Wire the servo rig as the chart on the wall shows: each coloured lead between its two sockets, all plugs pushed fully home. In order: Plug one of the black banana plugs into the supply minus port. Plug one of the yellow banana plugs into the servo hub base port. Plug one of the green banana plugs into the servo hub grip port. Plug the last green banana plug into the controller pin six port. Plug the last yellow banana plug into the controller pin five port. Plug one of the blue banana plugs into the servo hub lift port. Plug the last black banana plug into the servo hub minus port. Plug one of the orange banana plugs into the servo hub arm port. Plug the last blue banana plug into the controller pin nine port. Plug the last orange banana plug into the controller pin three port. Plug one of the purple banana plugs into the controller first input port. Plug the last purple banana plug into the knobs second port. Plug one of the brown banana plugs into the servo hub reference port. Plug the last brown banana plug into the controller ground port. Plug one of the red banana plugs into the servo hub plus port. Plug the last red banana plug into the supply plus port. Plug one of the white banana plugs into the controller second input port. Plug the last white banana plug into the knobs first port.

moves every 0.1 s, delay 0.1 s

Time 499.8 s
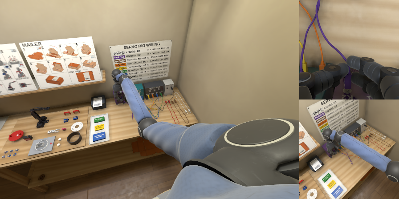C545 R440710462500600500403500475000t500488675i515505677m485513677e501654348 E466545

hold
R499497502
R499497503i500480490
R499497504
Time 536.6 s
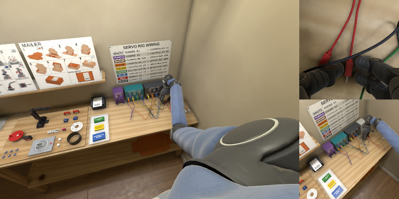C545 R541730474500600500408500462018t500480676i515520678m485520678e545666346 E466545

Rt500505500m500495500
Rt500505500i500495500m500495500
Rt500505500i500495500m500495500
Rt500501500i500499500m500495500
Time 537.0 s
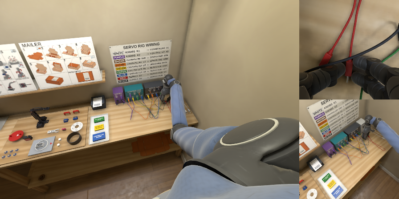C545 R541730474501600500408501462010t500483677i515515678m485515678e545666347 E466545

Rt500503499i500498499m500498499
Rt500507497i500495498m500495498
Rt500510496i500493497m500493497
Rt500511496i500492497
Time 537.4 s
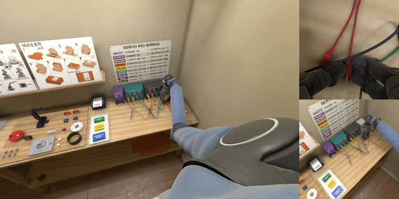C545 R541730474501600500408501462008t500483677i515514678m485513678e545666347 E466545

hold
Ri500493498
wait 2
R498495498
R499488500
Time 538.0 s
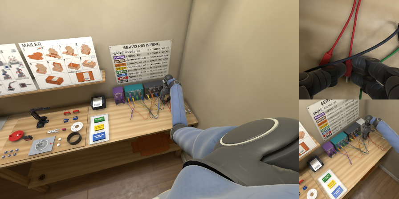C545 R541730474501600500408501462007t500484676i515514678m485513678e545666347 E466545

R501481507500501500500
R502477512500502500500
R501472511500503500500
R500467507500503500500
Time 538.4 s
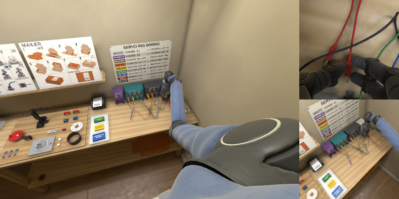C545 R541722477500600500407500464007t500484677i515514678m485513678e544664349 E466545

R498461505500503500500
R495459502500503500500
R484462499500502500500
R473469496
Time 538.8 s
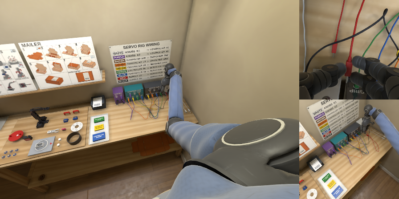C545 R540706480500600500405500468007t500484677i515514678m485513678e539660353 E466545

R462481494499501500500
R457493493
R462507498499500503500
R471515505498500505500
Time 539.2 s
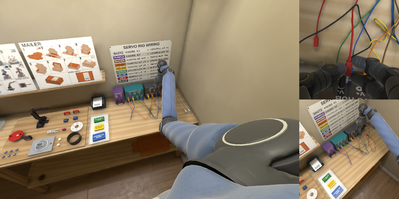C545 R523700478499600500405499469007t500484676i515514678m485513678e530659353 E466545

R483517510498500506500
R491516510499500506500
R497509505500500504500
hold
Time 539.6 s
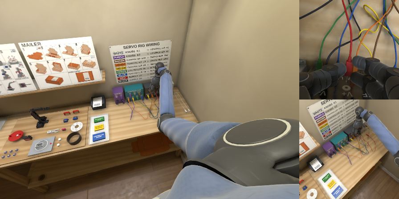C545 R516708482491600496405490469007t500484677i515514678m485513678e527656356 E466545

hold
hold
hold
R499498504
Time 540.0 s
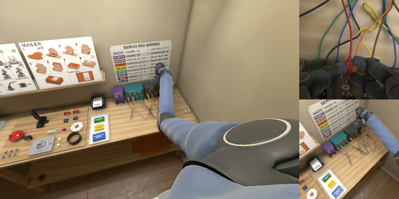C545 R516708482490599497405490469007t500484677i515514678m485513678e527656357 E466545

R498498508499500500500
R498497508
R498498505
hold
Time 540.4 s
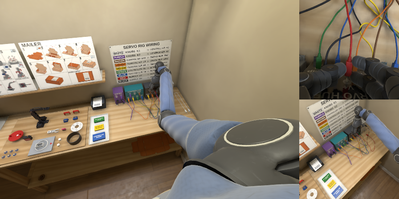C545 R515708485491599495405490469007t500484676i515514678m485513678e528653360 E466545

hold
hold
R499498501t500512495i500491496m500491496
R499498502t500520491i500484493m500484493
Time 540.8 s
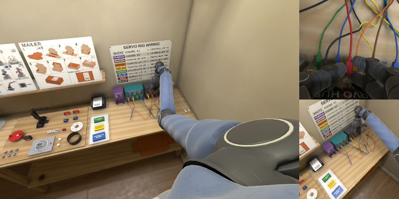C545 R515708486491599496405490469007t500484676i515514678m485513678e528652361 E466545

R499497504500498500500t500528486i500478490m500478490
R499497504500496500500t500528485i500478490
R499497503m500478490
Rt500521490i500483493m500483493
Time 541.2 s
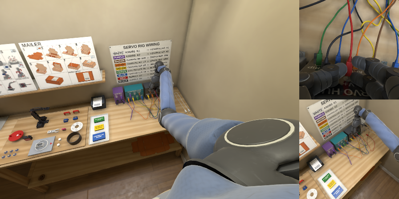C545 R515708487491599495407490466005t500485676i515513678m485512678e529651363 E466545

R499497500t500507497i500494498m500494498
R499497499t500499500i500501500m500501500
R499498499t500498500i500502500m500502500
Rt500497500i500503500m500503500
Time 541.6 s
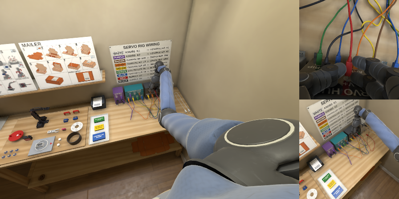C545 R515708487491599495407490465008t500483677i515515678m485513678e529651362 E466545

Rm500503500
R499498497
R500501490501506500500t500500499
R502503483501510500500t500504500i500495500m500501500
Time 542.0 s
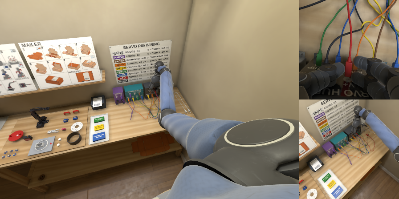C545 R515708486491599496406490467013t500481676i515517678m485515678e528651362 E466545

R502502485501507500500
R500500493i500494500
R500499498i500494500
R500500499499500500500t500499500i500494500
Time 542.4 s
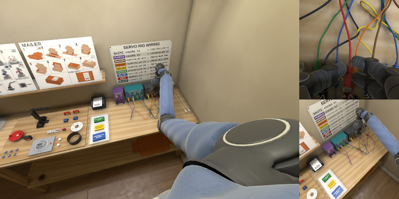C545 R516710482490599498404490475007t500484677i515512678m485516678e527657356 E466545

R500499499i500494499
Ri500493499
R499497499t500504498i500496498m500498499
R499497500t500515494i500490495m500490496
